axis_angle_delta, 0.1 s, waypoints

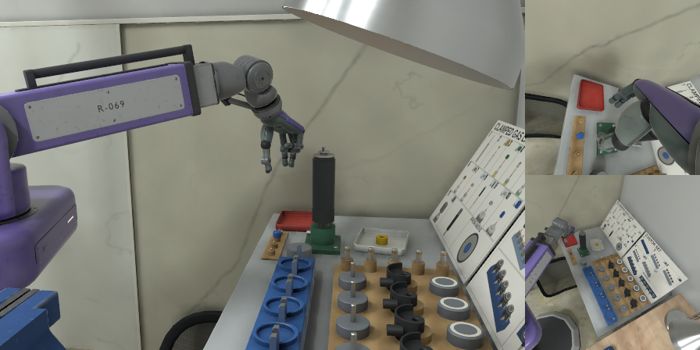R 561 318 177, 0 0 -100, 70 72 0, 61, tips 15 10 122, 24 85 123, 7 86 123, -8 32 78, -18 33 70. Camera 409 -803 392, 10 97 -21, 99 -10 -1

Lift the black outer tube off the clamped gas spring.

position: 1.5 -0.4 2.6; rotation: 0.01 0.00 -1.00 4.9; gripper: 6.1; thumb: 0.0 0.0 0.0; index: 0.0 0.0 0.0; middle: 0.0 0.0 0.0; ring: 0.0 0.0 -0.1; little: 0.0 -0.1 0.1
